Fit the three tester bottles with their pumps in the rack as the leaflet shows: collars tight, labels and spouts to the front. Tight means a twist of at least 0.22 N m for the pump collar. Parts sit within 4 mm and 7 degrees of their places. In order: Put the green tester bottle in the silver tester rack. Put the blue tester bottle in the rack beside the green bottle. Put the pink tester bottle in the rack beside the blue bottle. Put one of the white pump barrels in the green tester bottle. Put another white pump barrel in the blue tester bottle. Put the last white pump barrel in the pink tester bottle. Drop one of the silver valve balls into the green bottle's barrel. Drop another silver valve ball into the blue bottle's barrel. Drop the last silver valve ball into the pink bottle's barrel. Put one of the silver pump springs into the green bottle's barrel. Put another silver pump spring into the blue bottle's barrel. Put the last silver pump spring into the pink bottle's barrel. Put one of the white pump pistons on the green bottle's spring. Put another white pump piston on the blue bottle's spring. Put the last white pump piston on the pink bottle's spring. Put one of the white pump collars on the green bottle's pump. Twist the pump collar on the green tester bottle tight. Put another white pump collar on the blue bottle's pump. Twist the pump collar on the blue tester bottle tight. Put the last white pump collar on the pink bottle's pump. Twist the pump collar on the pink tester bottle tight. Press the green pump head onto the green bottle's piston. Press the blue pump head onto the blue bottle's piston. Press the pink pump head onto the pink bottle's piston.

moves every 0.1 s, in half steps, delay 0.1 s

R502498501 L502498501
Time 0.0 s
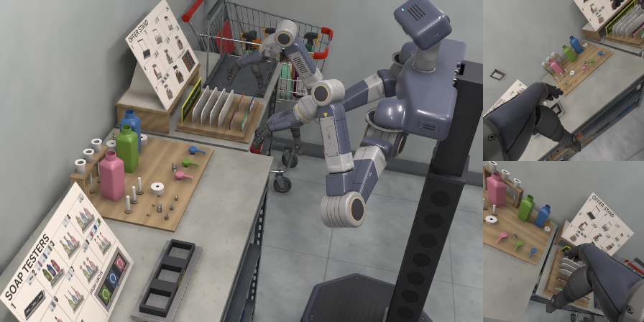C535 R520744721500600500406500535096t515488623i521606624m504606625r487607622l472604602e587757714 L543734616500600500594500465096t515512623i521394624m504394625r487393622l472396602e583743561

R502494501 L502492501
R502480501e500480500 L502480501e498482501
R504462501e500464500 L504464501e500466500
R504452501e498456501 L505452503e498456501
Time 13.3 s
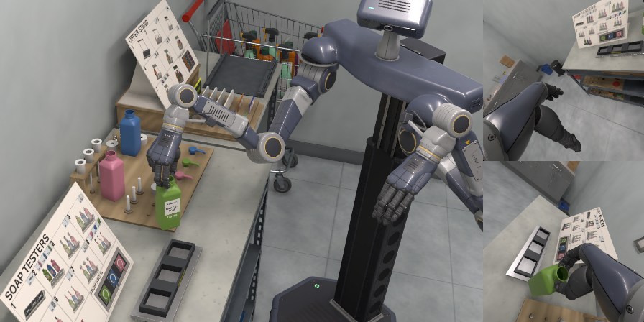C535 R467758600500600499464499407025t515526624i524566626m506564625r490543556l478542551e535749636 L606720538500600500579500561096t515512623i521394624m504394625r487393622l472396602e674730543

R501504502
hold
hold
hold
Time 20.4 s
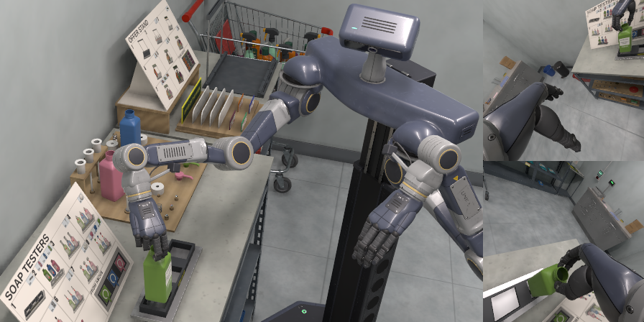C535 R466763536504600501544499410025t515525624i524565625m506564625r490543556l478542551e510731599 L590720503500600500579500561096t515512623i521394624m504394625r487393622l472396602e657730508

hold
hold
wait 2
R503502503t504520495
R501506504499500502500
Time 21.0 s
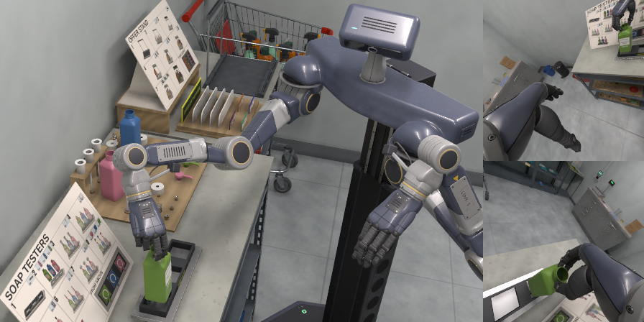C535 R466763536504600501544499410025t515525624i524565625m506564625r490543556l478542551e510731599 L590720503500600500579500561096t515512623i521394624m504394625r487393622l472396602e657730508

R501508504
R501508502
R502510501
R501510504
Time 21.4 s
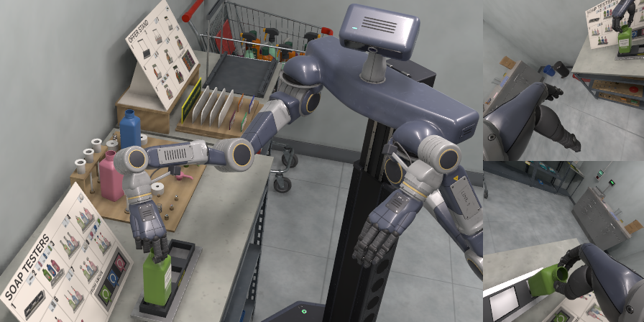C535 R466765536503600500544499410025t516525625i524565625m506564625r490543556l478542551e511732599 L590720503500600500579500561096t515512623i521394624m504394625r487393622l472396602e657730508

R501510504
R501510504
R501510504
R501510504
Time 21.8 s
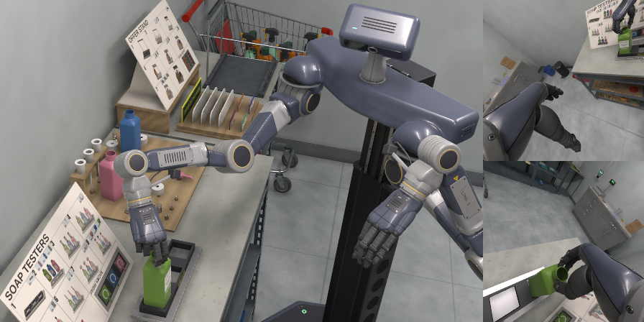C535 R466768536503600500544499410025t516525625i524565625m506564625r490543556l478542551e511733600 L590720503500600500579500561096t515512623i521394624m504394625r487393622l472396602e657730508

R501510504
R501508504
R501508504t502520494
R501510504
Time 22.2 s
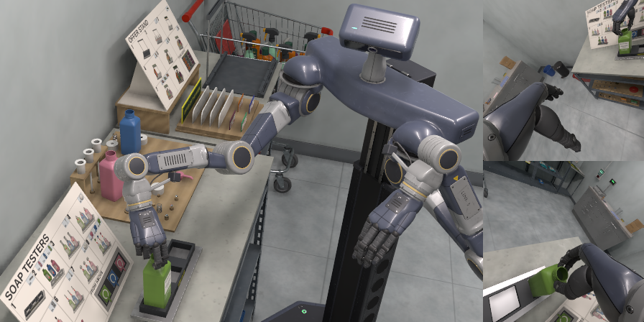C535 R466770536503600500544499410025t516525625i524565625m506564625r490543556l478542551e511735600 L590720503500600500579500561096t515512623i521394624m504394625r487393622l472396602e657730508

R502510506
hold
hold
R503498503t501517495i498489496m500495498
Rt501507499i499495499m500498500
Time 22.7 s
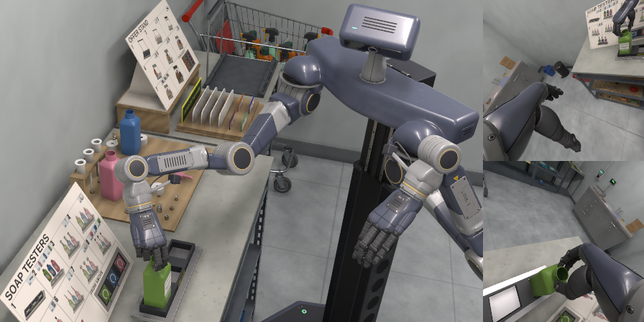C535 R466772536503600500544499410024t515525624i524565625m506564625r490543556l478542551e511736600 L590720503500600500579500561096t515512623i521394624m504394625r487393622l472396602e657730508

R501496502t500499500i500501500m500501500
Rt500498500i500502500m500502500
R501498504t500498500i500503500m500503500
Rt500497500i500504500m500504500
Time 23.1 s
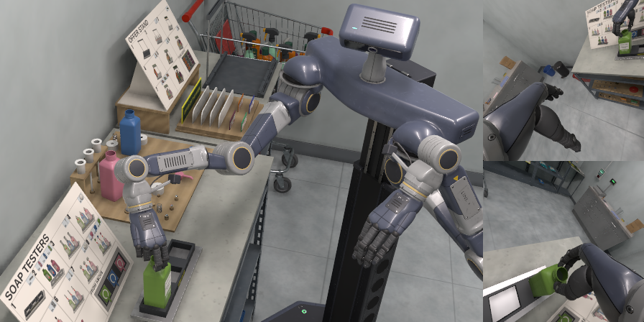C535 R466772536503600500544499410028t515523625i524567626m506565625r490543556l478542551e511735600 L590720503500600500579500561096t515512623i521394624m504394625r487393622l472396602e657730508

Rt500491500i500510500m500511500r500498503l501498502
Rt500493500r500497504l501497503
Rt500496500r500498507l500498505
hold
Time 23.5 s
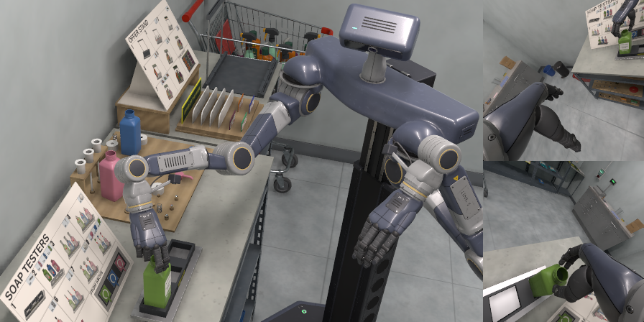C535 R466772536503600500544499410045t515516625i524576626m506575625r490541558l479540553e511735600 L590720503500600500579500561096t515512623i521394624m504394625r487393622l472396602e657730508

R501494504r500499503
R501472504r500500502l501500502
R500452508501502502500r500500502
R501452531501510502500r500500502
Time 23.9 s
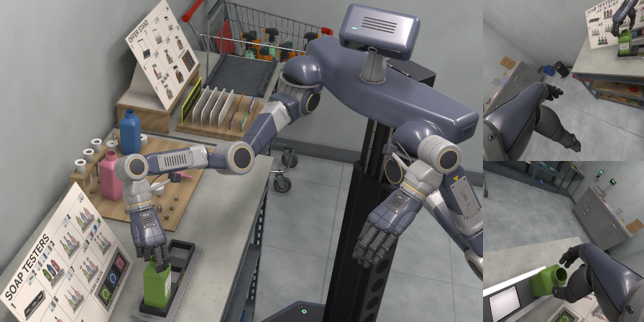C535 R466769536503600500544499410047t515515625i524578626m506577625r490540564l478539557e511734600 L590720503500600500579500561096t515512623i521394624m504394625r487393622l472396602e657730508

R502460556500520500500l500500502
R500472579499530498500r500500501
R499480594499538498500
R498484607500546500500e530556510
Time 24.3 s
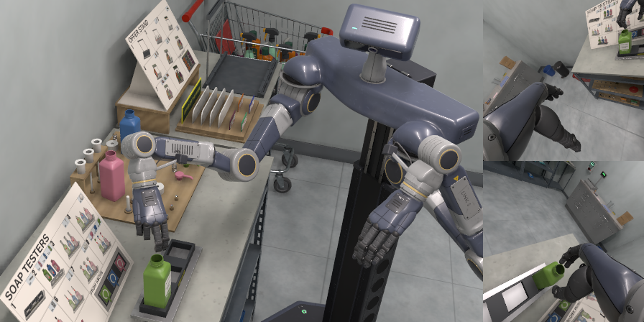C535 R466760546502600500530499405047t515516625i524578625m506577625r490540566l479539559e515742600 L590720503500600501579500561096t515512623i521394624m504394625r487393622l472396602e657730508

R497486618502558499500
R495488624502566499500
R492492628502572499500
R489494624501576498500
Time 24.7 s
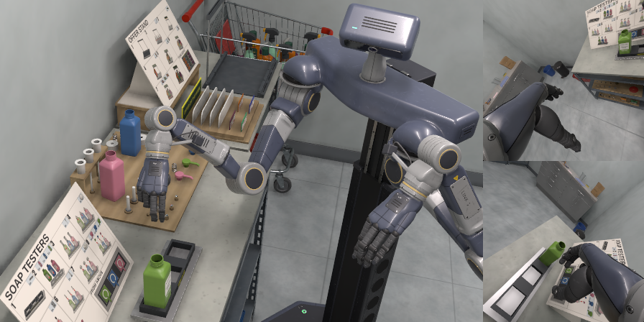C535 R465757571501600498488498401047t515515625i524578625m506577625r490540566l479539559e522754603 L590720503500600501579500561096t515512623i521394624m504394625r487393622l472396602e657730508

R487494619501578498500e513526515
R485496613502578499500e510520512
R486496608502576499500
R484496607502576499500
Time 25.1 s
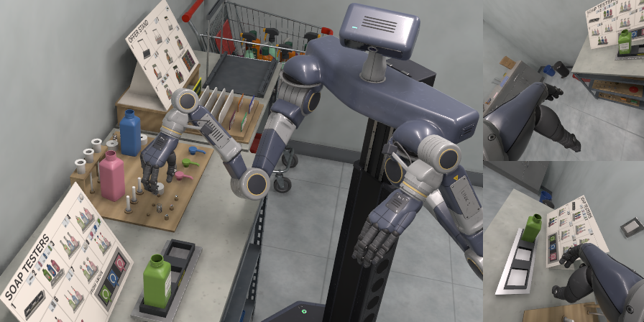C535 R462756597500600498435499424047t515515625i524578625m506577625r490540566l479539559e525761607 L590720503500600500579500561096t515512623i521394624m504394625r487393622l472396602e657730508

R481498606502578499500
R478498602502578499500
R478498600502578499500
R476500601502578499500
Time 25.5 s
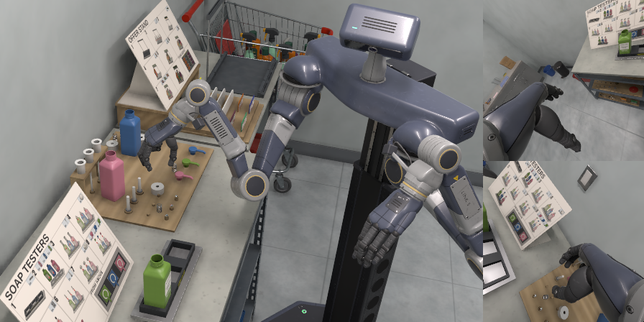C535 R459755619500600498404499472047t515515625i524578625m506577625r490540566l479539559e524764610 L590720503500600500579500561096t515512623i521394624m504394625r487393622l472396602e657730508

R474500602502576499500e483494507
R473500600502576499500
R471500600502578499500
R468500603502578499500
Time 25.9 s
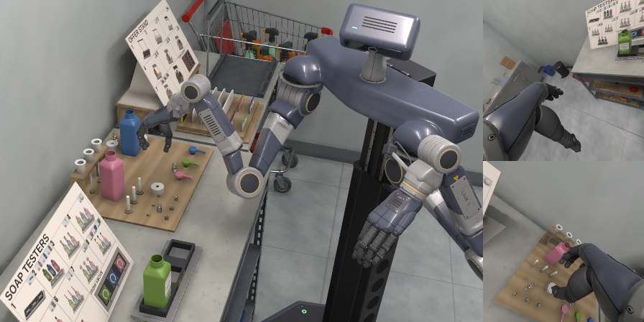C535 R453755640499600498405500530047t515515625i524578625m506577625r490540566l479539559e520763612 L590720503500600500579500561096t515512623i521394624m504394625r487393622l472396602e657730508

R464500604502578499500
R462502605502578499500
R461502607502576499500
R458504612502576499500
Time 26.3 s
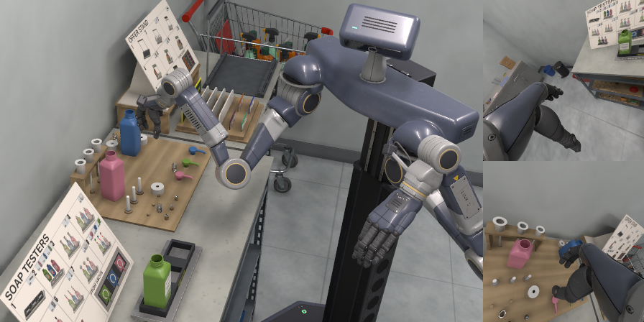C535 R446755662500600499438501578047t515515625i524578625m506577625r490540566l479539559e511758616 L590720503500600500579500561096t515512623i521394624m504394625r487393622l472396602e657730508

R453504616502576499500
R449506617502572501500
R449506615501566502500
R451506608500556500500
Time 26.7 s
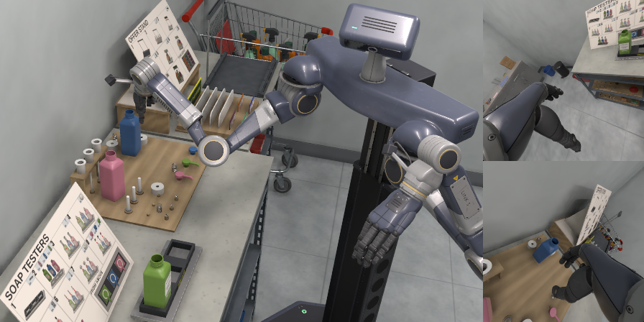C535 R435756687500600500491500600047t515515625i524578625m506577625r490540566l479539559e495747629 L590720503500600500579500561096t515512623i521394624m504394625r487393622l472396602e657730508

R456508597500546500500
R463510580501534502500
R471510563501524502500
R481514541501514502500
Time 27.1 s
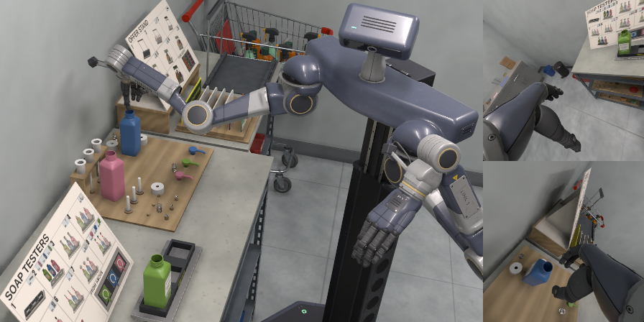C535 R425758708501600500527500596047t515515625i524578625m506577625r490540566l479539559e485732649 L589720504500600500579500561096t515512623i521394624m504394625r487393622l472396602e657730508

R493520519501506502500
R499518504
R502510499
hold
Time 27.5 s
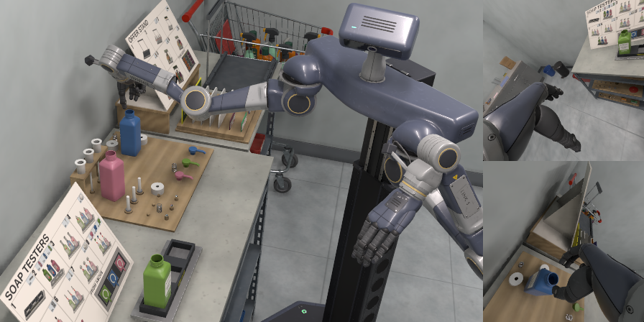C535 R422762714500600500534500594047t515515625i524578625m506577625r490540566l479539559e484728657 L590720504500600500579500561096t515512623i521394624m504394625r487393622l472396602e657730508

hold
hold
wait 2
R504498499
hold
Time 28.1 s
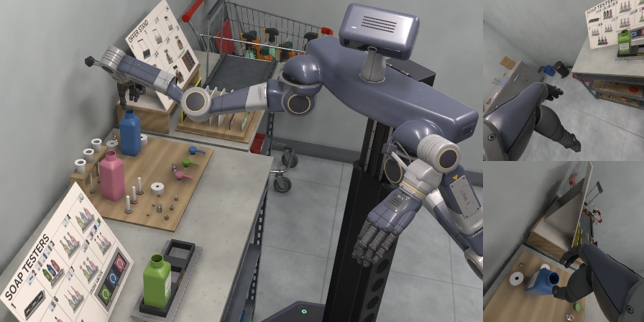C535 R422763714500600500534500594047t515515625i524578625m506577625r490540566l479539559e484728657 L590720503500600500579500561096t515512623i521394624m504394625r487393622l472396602e657730508

hold
hold
R504522499t500506500i500495500m500495500
R506546498500502500500
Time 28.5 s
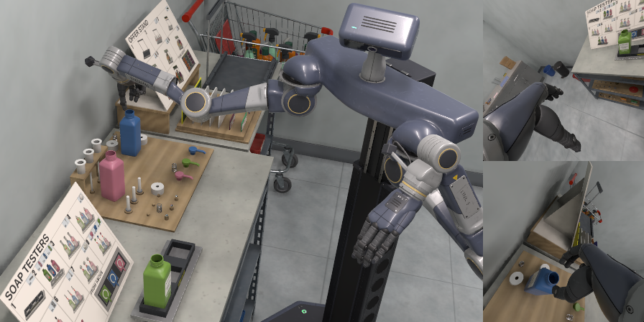C535 R422763714500600500534500594047t515516625i524578626m506577625r490540566l479539559e484729657 L590720503500600500579500561096t515512623i521394624m504394625r487393622l472396602e657730508

R504550499i500495500m500495500
R502538499t500505500i500494500m500495500
R502520501t500505500i500495500m500495500
Rt500505500i500494500m500495500
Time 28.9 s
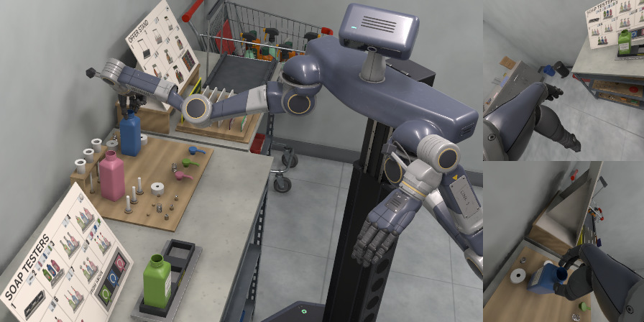C535 R423773713500600500534500594033t515523625i524570626m506570625r490540566l479539559e485733656 L589720503500600500579500561096t515512623i521394624m504394625r487393622l472396602e657730508

R504498501t500505500i500494500m500495500
Rt500500499i500497500m500497500
Rt501509498i499497499m500497499r500500499
Rt501517495i499494498m500494497r500500497l500500498
